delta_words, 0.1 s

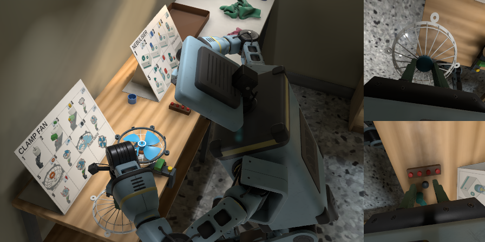R 103 1227 1482, 0 100 1, -95 0 31, 41. L -100 1107 808, 0 100 0, 34 0 94, 39. Base. Camera 1303, 5 68 73, 100 -8 0

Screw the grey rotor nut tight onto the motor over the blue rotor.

R right 10 down 14 away 23 tipaway 1 ccw 5 L right 0 close 39 B500500500
